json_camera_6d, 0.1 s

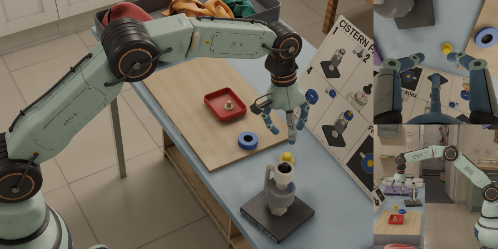R 253 16 1399, 18 80 58, -6 -58 82, 50, tips 0 -33 146, 29 17 147, -29 17 147. Base. Camera 1131, -1 -72 -70
{"arm": {"position": [0.253, 0.016, 1.399], "rotation": [-0.983, 0.177, 0.058, -0.056, -0.577, 0.815], "gripper": 0.050, "thumb": [0.000, -0.033, 0.146], "index": [0.029, 0.017, 0.147], "middle": [-0.029, 0.017, 0.147]}, "base": [0.000, 0.000, 0.000]}

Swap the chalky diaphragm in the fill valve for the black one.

{"arm": {"position": [0.262, 0.033, 1.441], "rotation": [-0.991, -0.049, 0.127, 0.127, -0.674, 0.728], "gripper": 0.050, "thumb": [0.000, -0.033, 0.146], "index": [0.029, 0.016, 0.147], "middle": [-0.029, 0.016, 0.147]}, "base": [0.000, 0.000, 0.000]}
